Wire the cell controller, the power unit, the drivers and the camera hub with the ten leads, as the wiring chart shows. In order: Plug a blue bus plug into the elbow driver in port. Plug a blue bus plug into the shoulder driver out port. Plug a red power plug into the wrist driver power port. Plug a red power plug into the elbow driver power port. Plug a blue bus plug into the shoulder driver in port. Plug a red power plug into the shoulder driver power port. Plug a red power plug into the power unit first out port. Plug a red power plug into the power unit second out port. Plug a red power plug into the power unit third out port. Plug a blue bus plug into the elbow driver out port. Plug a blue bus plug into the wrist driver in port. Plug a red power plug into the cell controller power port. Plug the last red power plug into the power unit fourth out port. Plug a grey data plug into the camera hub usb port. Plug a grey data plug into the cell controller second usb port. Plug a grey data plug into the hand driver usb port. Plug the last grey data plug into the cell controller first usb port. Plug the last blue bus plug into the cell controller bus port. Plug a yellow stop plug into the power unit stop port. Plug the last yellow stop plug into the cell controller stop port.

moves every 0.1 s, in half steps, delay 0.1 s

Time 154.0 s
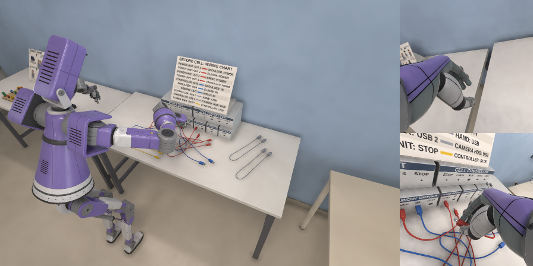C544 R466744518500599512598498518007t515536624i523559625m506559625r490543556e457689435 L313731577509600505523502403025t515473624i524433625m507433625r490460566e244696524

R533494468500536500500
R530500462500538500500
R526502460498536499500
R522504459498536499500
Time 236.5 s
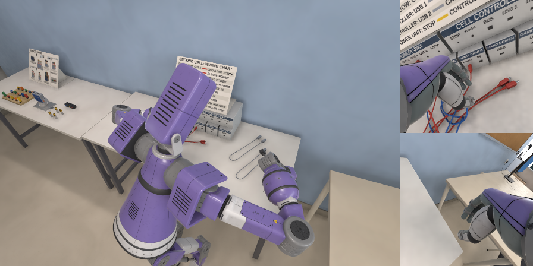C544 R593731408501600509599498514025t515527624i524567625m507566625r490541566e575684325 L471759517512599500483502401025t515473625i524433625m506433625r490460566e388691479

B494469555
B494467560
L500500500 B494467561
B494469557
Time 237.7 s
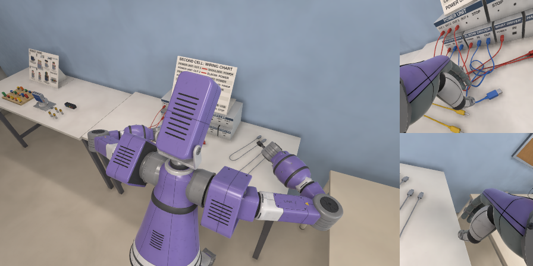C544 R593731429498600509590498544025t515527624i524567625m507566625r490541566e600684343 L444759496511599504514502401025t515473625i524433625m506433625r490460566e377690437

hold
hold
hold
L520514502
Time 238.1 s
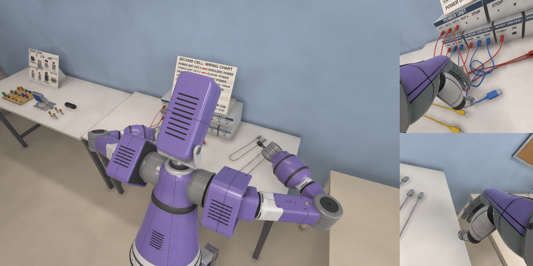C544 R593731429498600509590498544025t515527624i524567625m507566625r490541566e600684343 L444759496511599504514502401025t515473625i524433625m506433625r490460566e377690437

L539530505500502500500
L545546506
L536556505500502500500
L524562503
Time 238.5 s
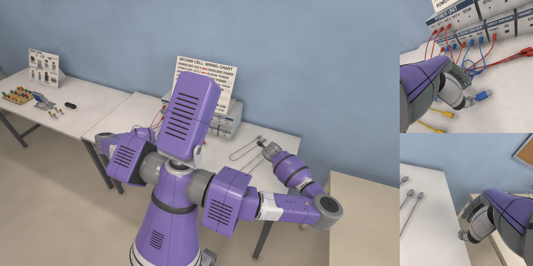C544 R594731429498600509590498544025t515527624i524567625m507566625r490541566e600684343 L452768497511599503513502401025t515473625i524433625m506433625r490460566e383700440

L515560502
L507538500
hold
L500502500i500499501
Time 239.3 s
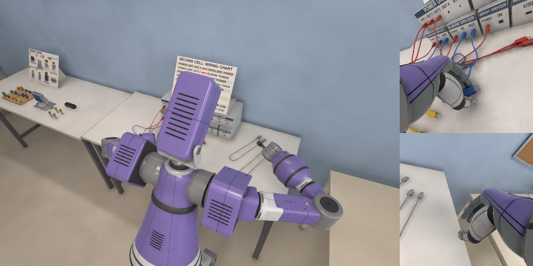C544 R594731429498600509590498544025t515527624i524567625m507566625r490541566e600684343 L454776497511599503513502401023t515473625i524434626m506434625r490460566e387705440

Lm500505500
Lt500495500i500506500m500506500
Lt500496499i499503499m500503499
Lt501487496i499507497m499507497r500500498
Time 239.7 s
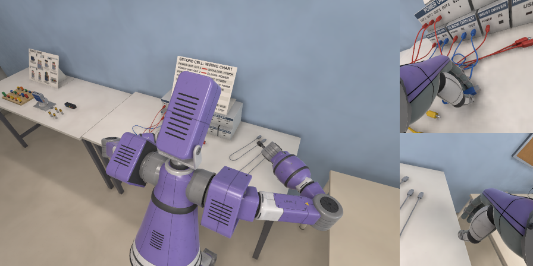C544 R594731429498600509590498544025t515527624i524567625m507566625r490541566e600684343 L454775497511599504513502401012t515468625i524441626m507441626r490460566e387705440

Lt502478492i498511496m499511495r500500497
Lt502478492i498512496m499511495
Lt502477491m500512495r500500497
L498496499r500500497
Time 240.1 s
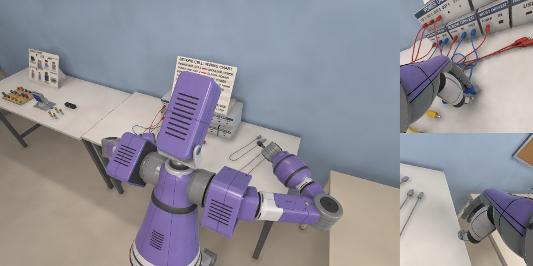C544 R594731429498600509590498544025t515527624i524567625m507566625r490541566e600684343 L454776497511599504513502401009t515466624i524442626m506442625r490460563e387705440

L498488499500496500500t502478492
L496474502500488500500t502479492m498511495r500500497
L495462504500476500500
L496458507499468502500t502481493i498510496m499510496r500499497
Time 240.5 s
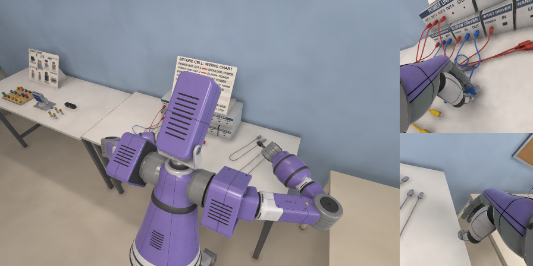C544 R594731429498600509590498544025t515527624i524567625m507566625r490541566e600684343 L453771497511599504522502402009t515466624i524442626m506442625r490460559e387705440

L497462510499464502500i498510497r500499497e520502517
L497468512500466500500t502482494i498509497m500509496
L496472514500466500500r500499498
L496478514499466502500t501483495
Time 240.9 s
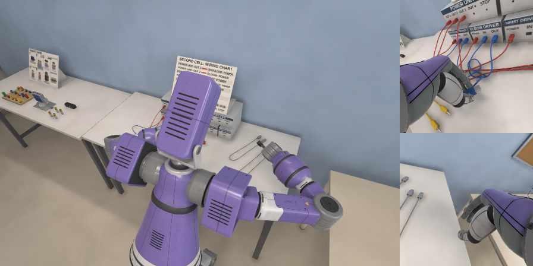C544 R594731429498600509590498544025t515527624i524567625m507566625r490541566e600683343 L453764500509599507546502411010t515467624i523442626m507442625r490458556e391706443

L497478517499464502500t501484495m499508497r499498499
L498484515500464500500i499508497
L500486516500466500500t501484495
L498490515499466502500t501485495
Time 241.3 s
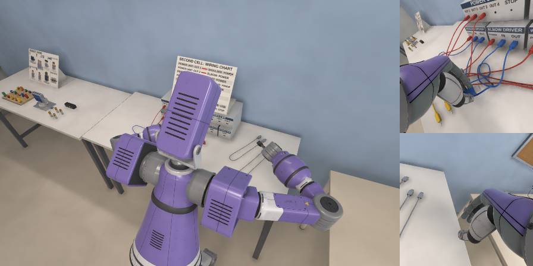C544 R594731429498600509590498544025t515527624i524567625m507566625r490541566e600683343 L452760503507599508567501426010t515467625i524442626m507442626r489457555e398709446

L498492515501464503500i499507498
L499494513502466501500t501486496m499507497
L500498512500466500500e535506516
L500500507500470500500
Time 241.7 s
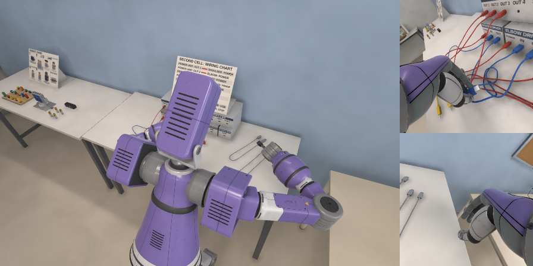C544 R594731429498600509590498544025t515527624i524567625m507566625r490541566e600684343 L452759506505599510584502446010t515467625i524442626m506442626r489457555e406711449

L500502504500476500500t502487496i498506498m500507497
L499502502500484500500
hold
L500500500i499506498m500506497
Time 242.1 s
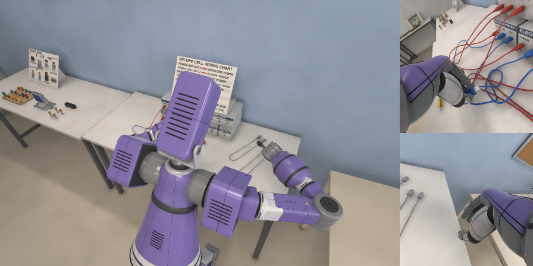C544 R594731429498600509590498544025t515527624i524567625m507566625r490541566e600684343 L452759507503599510590501457010t515467625i523442626m507442626r489457555e410712450

Lt501487496
hold
B502498500
B508493500
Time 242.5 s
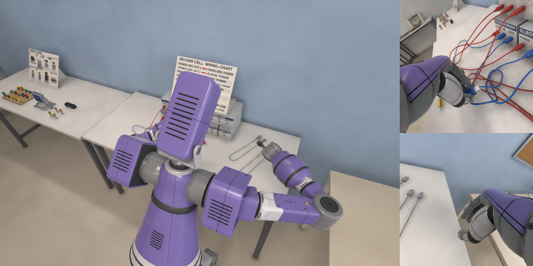C544 R594731429498600509590498544025t515527624i524567625m507566625r490541566e600684343 L452759507503599510590501457010t515467625i524442626m507442626r489457555e410712451

L502500501 B517485500
B525477500
B531472500
B534469501
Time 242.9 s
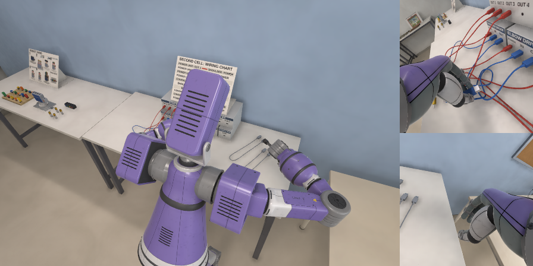C544 R606731434498600509590498544025t515527624i524567625m507566625r490541566e612684348 L464759512503599510590502457010t515467625i524442626m507442626r489457555e422712455

B535467501
B532470500
B529473500
B522480500
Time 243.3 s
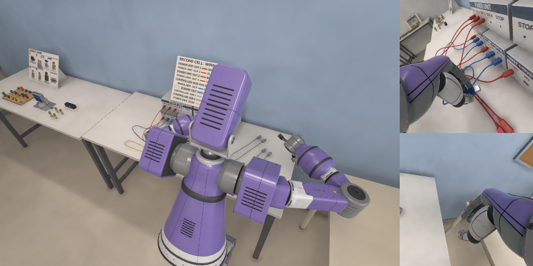C544 R624732442498600509590498544025t515527624i524567625m507566625r490541566e630684355 L482759519503599510590502457010t515467625i524442626m507442626r489457555e439712462

B514487500
hold
hold
hold
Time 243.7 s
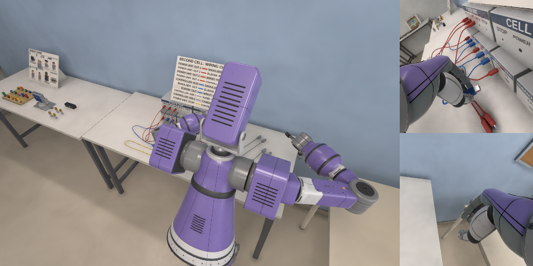C544 R628731443498600509590498544025t515527624i524567625m507566625r490541566e635684357 L486759521503599510590502457010t515467625i524442626m507442626r489457555e444712464

hold
hold
hold
hold
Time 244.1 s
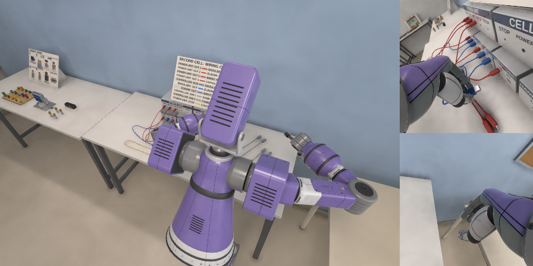C544 R628731443498600509590498544025t515527624i524567625m507566625r490541566e634684357 L486759520503599510590502457010t515467625i524442626m507442626r489457555e444712464

hold
L499494497
L498492496
L498504499
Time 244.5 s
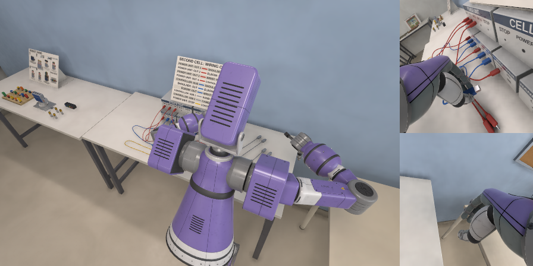C544 R628731443498600509590498544025t515527624i524567625m507566625r490541566e634684357 L486758520503599511590502457010t515467625i524442626m507442626r489457555e443712464

L501522503
L502520504
hold
hold
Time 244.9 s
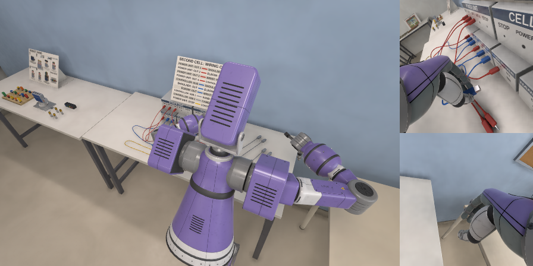C544 R628731443498600509590498544025t515527624i524567625m507566625r490541566e634684357 L486761521503599510590502457010t515467625i524442626m507442626r489457555e444713464

hold
hold
hold
L498500499
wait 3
L511500525501498498500
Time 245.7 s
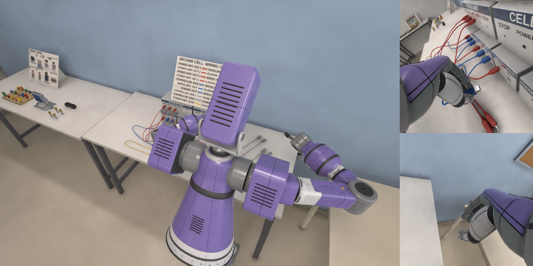C544 R628731443498600509590498544025t515527624i524567625m507566625r490541566e634684357 L485761520503599510590502457010t515467625i524442626m507442626r489457555e444713464

L523500551
L529500561501500498500
L526502558502500497500
L518504544
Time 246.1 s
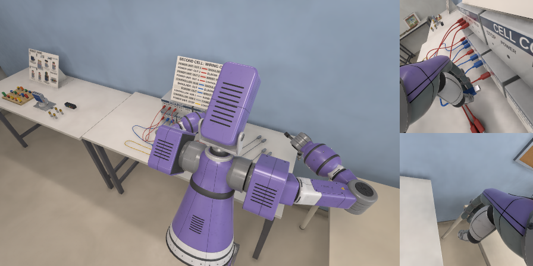C544 R628731443498600509590498544025t515527624i524567625m507566625r490541566e634684357 L490761530504599511591501458010t515467625i524442626m507442626r489457555e453712468

L511510528
L506520513
L504528505
L501530503
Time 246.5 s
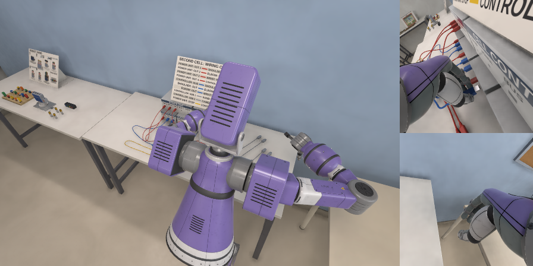C544 R628731443498600509590498544025t515527624i524567625m507566625r490541566e634684357 L492764536505599511591500458010t515467625i524442626m507442626r489457555e457713468

L500526500
L500520500
L502510501e499498502
L503502507e504494505
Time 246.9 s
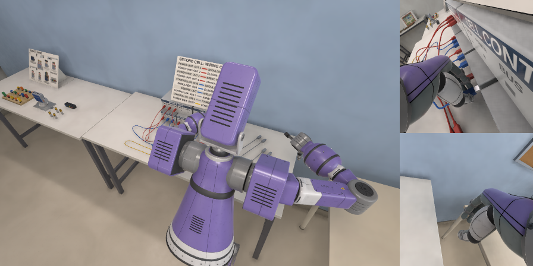C544 R628731443498600509590498544025t515527624i524567625m507566625r490541566e634684357 L492769536505599511591500458010t515467625i524442626m507442626r489457555e458714468

L504500512e509494505
L504500509
L502500504
hold
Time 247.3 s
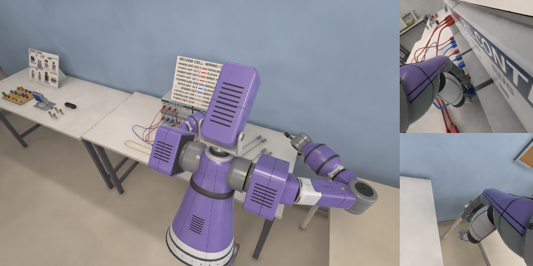C544 R628731443498600509590498544025t515527624i524567625m507566625r490541566e635684357 L493769537505599511591500458010t514467625i523442626m507442626r489457555e460713469

hold
L503500507t502483494i499508497m499508496
L505500508t504473489i498513495m498513494r500501501
L507498511t505466484i497516493m498517492
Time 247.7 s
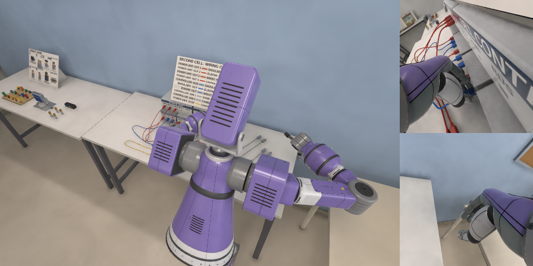C544 R628731443498600509590498544025t515527624i524567625m507566625r490541566e635684357 L493769538505599511591500458010t514467624i524442626m507442625r489457555e460713469

L509498512t506466484i497516493m499517491
L510498511
L512498512
L513498513i497516493r500499499
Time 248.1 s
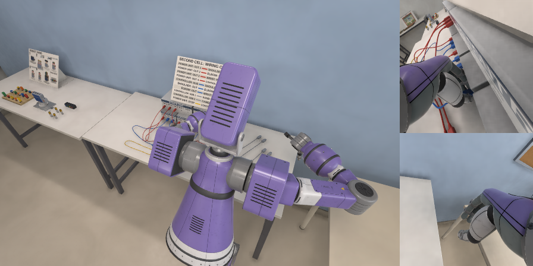C544 R628731443498600509590498544025t515527624i524567625m507566625r490541566e635684357 L493769539505599511591500458008t513466624i524443625m509442625r489457556e462713469

L516498512
L517498510t509466484
L518498509
L520498510t508467485
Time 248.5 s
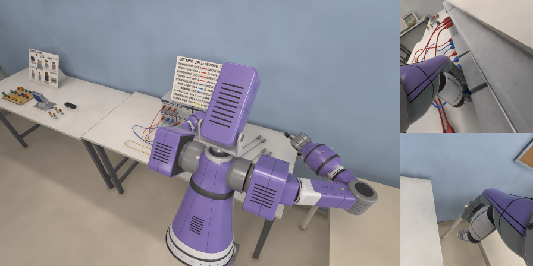C544 R627731443498600509590498544025t515527624i524567625m507566625r490541566e634684357 L494769539504599511591501459008t511465624i523443625m510441625r489457555e463712470

L521498508
hold
hold
L517496510
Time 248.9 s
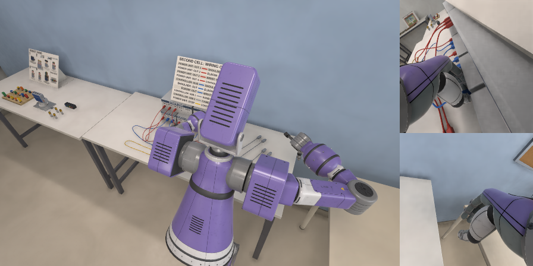C544 R627731443498600509590498544025t515527624i524567625m507566625r490541566e635684357 L494769539504599511591501459008t510465624i523442625m510441626r489457555e464712470

L516492512
L514492515
L510492518
L507494520
L504496521
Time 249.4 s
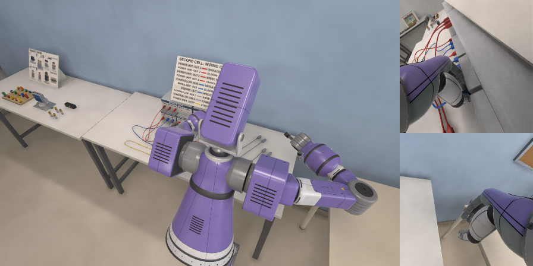C544 R628731443498600509590498544025t515527624i524567625m507566625r490541566e635684357 L494769540504599510591500459008t509465624i523443625m510441625r489457555e464712470

L504500521
L504504521
L508506518
L513508517
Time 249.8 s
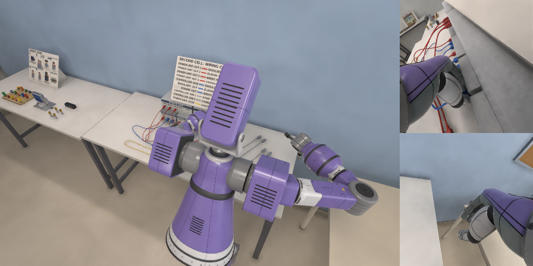C544 R628731442498600510590498544025t515527624i524567625m507566625r490541566e635684357 L493769540505599511591500459008t508467624i522445625m509443625r489457555e464712470

L517508515
L521506512
L526504511
L527500509
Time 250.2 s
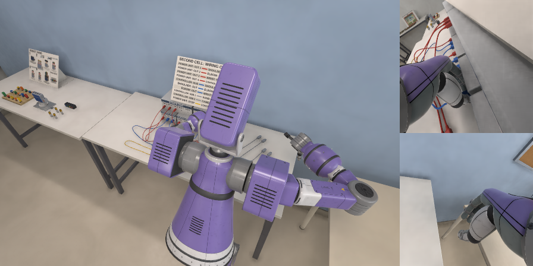C544 R627731443498600509590498544025t515527624i524567625m507566625r490541566e634684357 L494769540504599511592501460008t509466624i523444625m510443625r489457555e465712470

L523498512
L517498515502506497500
hold
L517498515
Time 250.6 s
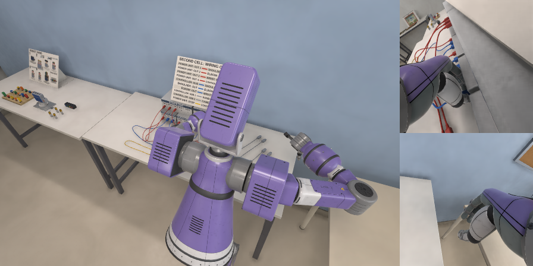C544 R627731443498600509590498544025t515527624i524567625m507566625r490541566e635684357 L494769540504599511591501460008t509465624i523443625m510442625r489457555e464713470

hold
hold
L510498506
L504500500
L501500498
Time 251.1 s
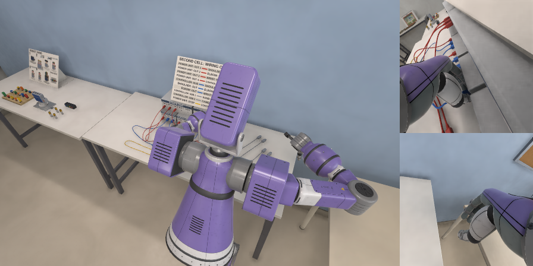C544 R628731443498600509590498544025t515527624i524567625m507566625r490541566e635684357 L494769540505599512591500459008t510466624i523443625m510442625r489457555e463713469

L500500496
hold
hold
hold
L500500496
